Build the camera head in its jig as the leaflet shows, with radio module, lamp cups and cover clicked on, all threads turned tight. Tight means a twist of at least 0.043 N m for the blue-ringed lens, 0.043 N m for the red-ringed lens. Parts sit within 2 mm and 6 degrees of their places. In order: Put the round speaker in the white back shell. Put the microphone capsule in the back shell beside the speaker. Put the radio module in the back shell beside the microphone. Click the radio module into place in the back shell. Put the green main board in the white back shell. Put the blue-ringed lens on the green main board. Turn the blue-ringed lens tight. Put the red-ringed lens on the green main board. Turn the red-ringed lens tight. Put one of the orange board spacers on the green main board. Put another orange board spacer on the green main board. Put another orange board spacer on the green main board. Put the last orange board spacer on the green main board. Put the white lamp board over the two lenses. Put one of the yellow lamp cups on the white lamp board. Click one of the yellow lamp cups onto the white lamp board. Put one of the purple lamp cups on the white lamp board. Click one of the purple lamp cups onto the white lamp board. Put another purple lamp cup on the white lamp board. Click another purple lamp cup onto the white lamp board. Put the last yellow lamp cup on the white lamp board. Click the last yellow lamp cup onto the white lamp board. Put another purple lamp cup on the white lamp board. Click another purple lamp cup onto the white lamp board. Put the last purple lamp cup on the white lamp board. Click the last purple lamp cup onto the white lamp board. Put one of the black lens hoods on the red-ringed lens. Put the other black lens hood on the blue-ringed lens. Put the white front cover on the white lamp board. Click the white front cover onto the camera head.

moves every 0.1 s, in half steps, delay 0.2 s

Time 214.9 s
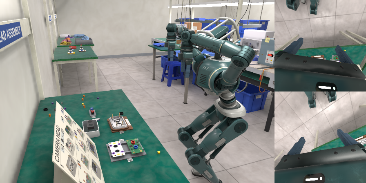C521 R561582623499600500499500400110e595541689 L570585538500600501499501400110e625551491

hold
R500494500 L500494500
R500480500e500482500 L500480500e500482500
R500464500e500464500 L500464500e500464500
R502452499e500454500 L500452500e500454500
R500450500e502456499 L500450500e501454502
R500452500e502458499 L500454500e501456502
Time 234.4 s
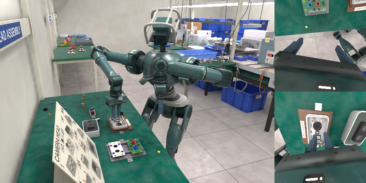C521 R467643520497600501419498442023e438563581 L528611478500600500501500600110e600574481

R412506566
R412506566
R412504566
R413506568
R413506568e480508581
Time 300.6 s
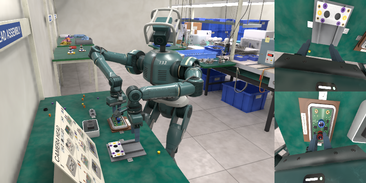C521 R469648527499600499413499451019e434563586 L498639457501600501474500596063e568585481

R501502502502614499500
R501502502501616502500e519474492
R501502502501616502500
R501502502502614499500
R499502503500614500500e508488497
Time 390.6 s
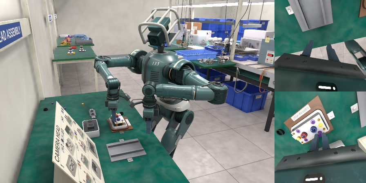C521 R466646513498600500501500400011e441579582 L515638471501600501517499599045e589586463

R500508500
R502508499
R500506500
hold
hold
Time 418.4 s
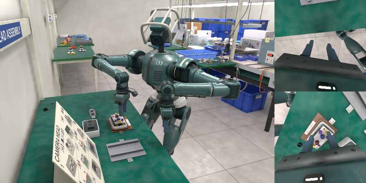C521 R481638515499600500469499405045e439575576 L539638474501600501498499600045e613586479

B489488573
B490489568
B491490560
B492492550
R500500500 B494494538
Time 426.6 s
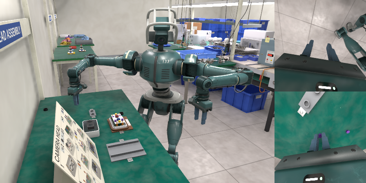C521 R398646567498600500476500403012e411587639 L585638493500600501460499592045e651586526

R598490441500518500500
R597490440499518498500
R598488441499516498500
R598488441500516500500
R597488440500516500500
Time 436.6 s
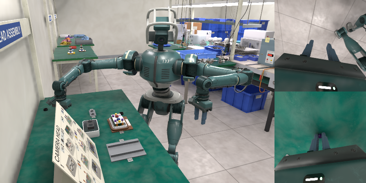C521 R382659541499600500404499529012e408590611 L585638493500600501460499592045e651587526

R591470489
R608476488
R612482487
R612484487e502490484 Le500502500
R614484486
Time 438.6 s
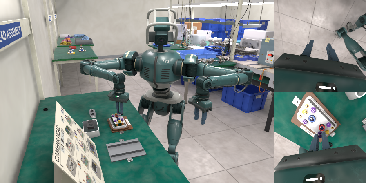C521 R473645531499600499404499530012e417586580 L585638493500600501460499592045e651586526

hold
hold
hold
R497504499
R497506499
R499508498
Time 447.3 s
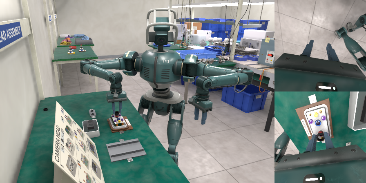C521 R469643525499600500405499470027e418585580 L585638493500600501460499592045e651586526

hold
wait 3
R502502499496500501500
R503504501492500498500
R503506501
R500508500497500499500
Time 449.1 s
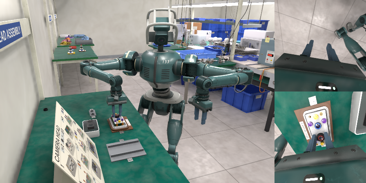C521 R469647525500600495405498469027e417587581 L585638493500600501460499592045e651586526

R498486501
R494472502501496502507
R475470510501490504500
R450474519501486504500
R422484528501478504500e471488565
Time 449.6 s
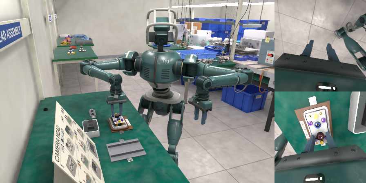C521 R469644525499600495405498468039e417586581 L584638493500600501460499592045e651586526

R403494534502472506500e470492578
R394504540503470508500e474498583
R393508541504472509500
R391508542504472509500
R391508542504470509500
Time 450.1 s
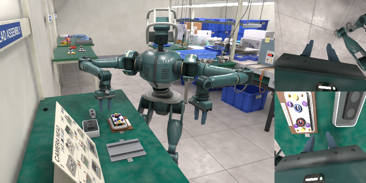C521 R451641532495600496413494451039e410584598 L584638493500600501460499592045e651586526

R390508540503470508500
R391506539503470508500
R391506539504470509500
R393508541506470508500
R393508541506470508500
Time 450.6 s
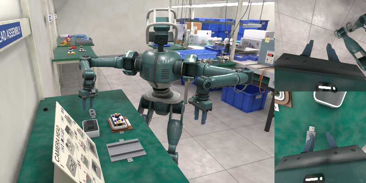C521 R419643543488599497431490428039e408586618 L584638493500600501460499592045e651586526

R393508541506470508500
R391506539507470510500
R391506539507470510500
R391506539506470508500
R393508541507470507500
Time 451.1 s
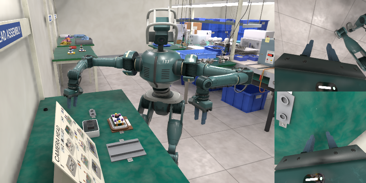C521 R391645554482598498454490412039e409587630 L585638493500600501460499592045e651586526

R391506539508470509500e499496506
R391508539508470509500e498496497
R391508539508472509500e496498491
R394512540508472509500e496502483
R407518534507474507500e494504477
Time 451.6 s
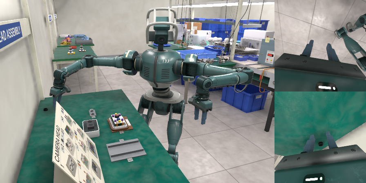C521 R365647564476597499477493403039e409587632 L584638493500600501460499592045e651585526

R424524527507478507500e497504473
R452526515506484506500
R476524507502490503500
R491516501501494502500
hold
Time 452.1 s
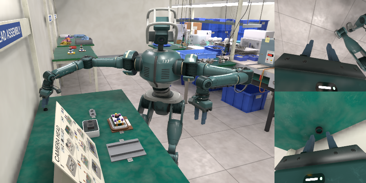C521 R341651573470596500499500400039e408588626 L584638493500600501460499592045e651585526

hold
hold
hold
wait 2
R500506500
R500512500
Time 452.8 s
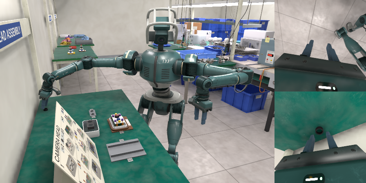C521 R339654574470595500503501400039e408588626 L585638493500600501460499592045e651585526

R500512500
R500508500
R500506500
R500506500
R500506500
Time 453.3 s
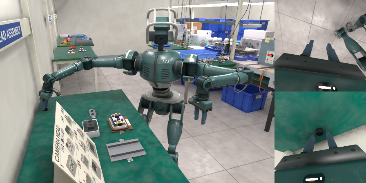C521 R339656574470595500503501400039e408589625 L584638493500600501460499592045e651585526

hold
hold
R502498499500500500486
hold
hold
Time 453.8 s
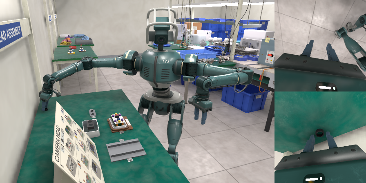C521 R339657574470595500503501400039e408589625 L584638493500600501460499592045e651585526

hold
R500498500
R503488498500504500500
R511476495499506498500
R532470486499512498500
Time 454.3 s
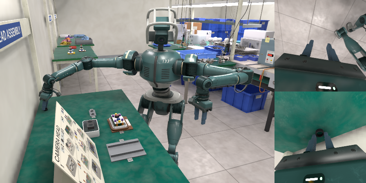C521 R339656574470595500503501400027e408589625 L584638493500600501460499592045e651585526

R553470479499516498500
R578476469498522497500
R592480462499526496500
R599486460499528496500
R602490458499526496500
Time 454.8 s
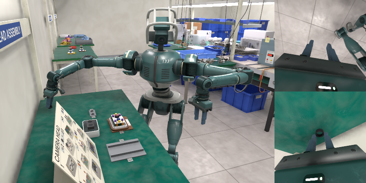C521 R352649568472596503488499401027e408588629 L585638493500600501460499592045e651585526

R602492458499526496500
R601492456499528496500e497492473 Le498500501
R600492459501528497500e499492467
R600490459501528497500e499494462
R600490459501528497500e499496455
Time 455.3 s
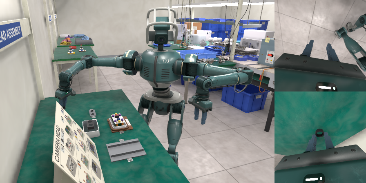C521 R376647558475597508466499406027e408587626 L584638493500600501460499592045e651585526

R599488457501528497500e499496448
R600490459501528497500e501496444
R600490459502528499500e503494440
R600490459500528500500e507492435
R599492457500528500500e511492430
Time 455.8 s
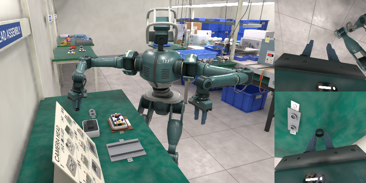C521 R405644546480597514442500419027e408585614 L584638493500600501460499592045e651586526

R599490457502528499500
R599488457502528499500
R600490459502528499500
R600490459503528501500
R600490459501526502500
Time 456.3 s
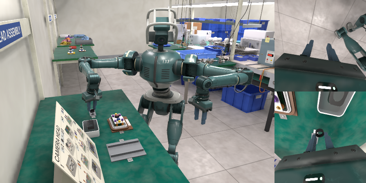C521 R432641535484597520423500436027e411584595 L585638493500600501460499592045e651586526

R600490459501526502500
R599492457503528501500
R597494459504528502500e554494423
R585504465502524503500
R568512471501518502500
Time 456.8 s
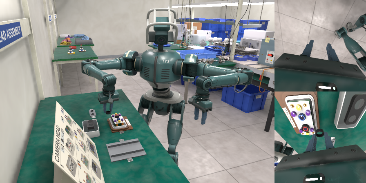C521 R458638524488596525410500457027e421583574 L584638493500600501460499592045e651586526

R542520484500514500500
R520520491500508500500
R508512497500504500500
hold
R500500500
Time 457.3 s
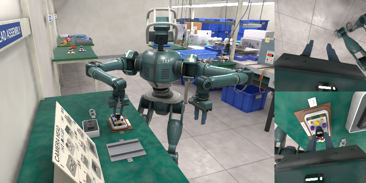C521 R471642519490596528405499469027e431585563 L584638493500600501460499592045e651586526

hold
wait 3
R500506500494500499500
R500512500489500498500
R500512500490500499500
R500510500
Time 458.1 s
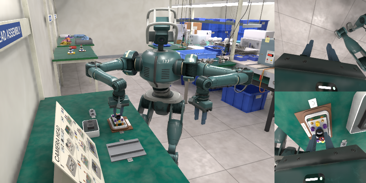C521 R471643519491596525405499469027e431585563 L585638493500600501460499592045e651586526

R500510500
R497512499
R499510498
R500508500
hold
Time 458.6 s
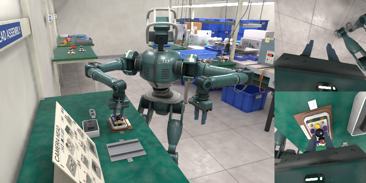C521 R471646519491597522405498469027e429586565 L585638493500600501460499592045e651586526

hold
R501504502502500499505
hold
R500502500500500500500
hold
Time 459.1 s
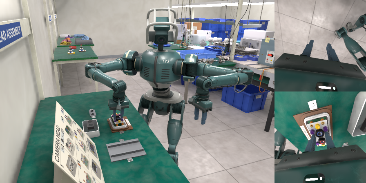C521 R471647519491597523405498469032e429587564 L585638493500600501460499592045e651586526

R499492498
R496480498499500498500
R484470494496500498540
R461470485492500498540
R434478477488500496540
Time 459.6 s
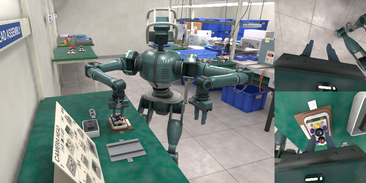C521 R471645518491597522405498469032e429586565 L585638493500600501460499592045e651586526

R411488468487500495540
R398496463484502494540
R393504459482502495534
R401512463485502496500
R417520469486500497500
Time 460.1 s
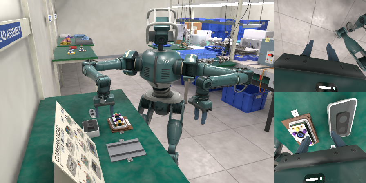C521 R450640511496599510405499470075e422584573 L584638493500600501460499592045e651586526

R441524477489500498500
R467526486492500498500
R486520493
R496510498
hold
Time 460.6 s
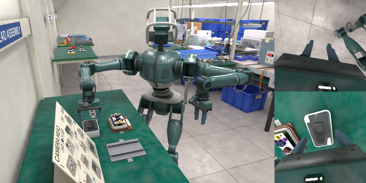C521 R433646505499600501404499471095e419588578 L585638493500600501460499592045e651586526

hold
hold
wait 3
R500514500
R500530500
R500536500499500498500
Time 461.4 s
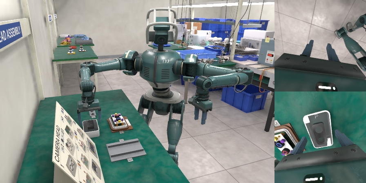C521 R433646504499600500404499471095e419588578 L585638493500600501460499592045e651586526

R500532500
R498530501
R500528500
R500520500
R500510500
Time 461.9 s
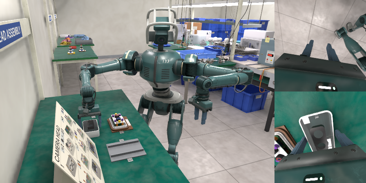C521 R433655505499600500404499471095e419592578 L584638493500600501460499592045e651586526

R500504500
hold
R500502500500502500486
hold
R500500500
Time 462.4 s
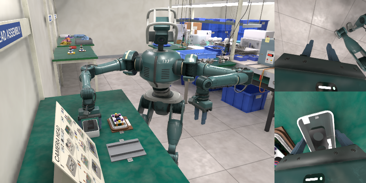C521 R433657504499600500404499471095e419593578 L584638493500600501460499592045e651586526

hold
R500496500
R503486501500498500496
R509472503e499480498
R528458513 Le500502500
R549450523
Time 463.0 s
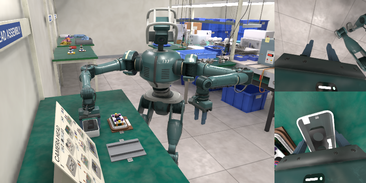C521 R433656505499600500404499471084e419593578 L584638493500600501460499592045e651586526

R568450534
R579450536
R586456541
R586460541502498499500
R581470537e506478491
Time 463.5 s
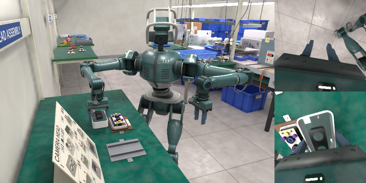C521 R447644511499600499404499471084e418587580 L585638493500600501460499592045e651586526

R573482533e508482487
R559500527e507500488
R542514520e507508488
R525524512
R512522504
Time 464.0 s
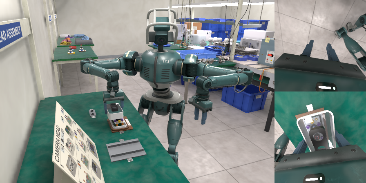C521 R467638520499600499405499470084e419584578 L585638493500600501460499592045e651586526

R504514502
hold
hold
hold
hold
